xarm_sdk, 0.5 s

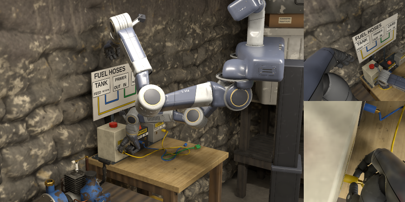R 656 -185 49, 54 27 -79, -38 -76 -52, 1, tips 17 35 106, 18 57 108, 6 45 62, -10 43 56, -22 42 51. L 537 77 582, -14 -43 -89, -78 60 -17, 96, tips 15 12 123, 21 -106 124, 4 -106 125, -13 -107 122, -28 -104 102. Base. Camera -57 1700 907, 27 -92 -28, -96 -28 0
right.set_servo_cartesian([656.2, -185.5, 49.3, -146.6, -18.0, -38.1])
right.set_gripper_position(12)
right.move_thumb(17.3, 34.7, 105.9)
right.move_index(18.4, 57.5, 107.8)
right.move_middle(6.5, 44.8, 62.5)
right.move_ring(-9.9, 42.9, 55.8)
right.move_little(-22.3, 41.7, 50.6)
left.set_servo_cartesian([537.2, 76.9, 582.4, -169.2, -24.9, -131.9])
left.set_gripper_position(850)
left.move_thumb(15.0, 12.0, 123.1)
left.move_index(21.1, -105.7, 124.2)
left.move_middle(4.0, -106.2, 125.3)
left.move_ring(-12.6, -106.9, 121.5)
left.move_little(-28.1, -104.4, 102.2)
base.move(0.0, 0.0, 0.0)

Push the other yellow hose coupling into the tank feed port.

right.set_servo_cartesian([656.6, -185.4, 49.6, -146.7, -17.8, -38.0])
right.set_gripper_position(63)
right.move_thumb(18.1, 29.7, 107.4)
right.move_index(18.3, 59.9, 108.3)
right.move_middle(6.5, 44.8, 62.4)
right.move_ring(-10.0, 43.1, 55.6)
right.move_little(-21.4, 41.4, 51.2)
left.set_servo_cartesian([536.7, 77.1, 582.6, -169.2, -24.8, -131.9])
base.move(-0.5, 0.0, 0.0)
